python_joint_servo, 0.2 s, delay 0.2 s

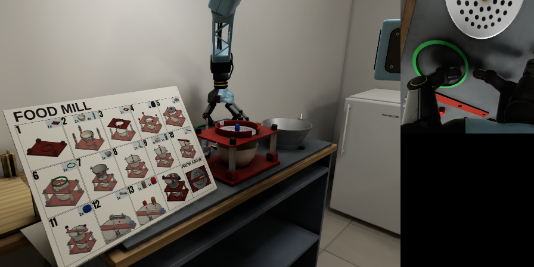R joints 12 80 -39 69 52 50 104, 731 -447 29, -3 -2 -100, -97 -26 4, 22, tips 0 -24 158, 30 125 157, 0 21 160, -30 125 157. Torso joints 687. Base. Camera 175 722 393, 47 -83 -29, -87 -50 0
arm.servo_j([0.211, 1.391, -0.689, 1.201, 0.910, 0.874, 1.813])
arm.gripper.move(0.022)
arm.move_thumb(0.000, -0.024, 0.158)
arm.move_index(0.030, 0.125, 0.157)
arm.move_middle(0.000, 0.021, 0.160)
arm.move_ring(-0.030, 0.125, 0.157)
torso.move(0.687)
base.move(0.000, 0.000, 0.000)

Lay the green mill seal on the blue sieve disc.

arm.servo_j([0.208, 1.409, -0.697, 1.193, 0.930, 0.873, 1.806])
arm.move_middle(0.000, 0.022, 0.159)
arm.move_ring(-0.030, 0.124, 0.157)
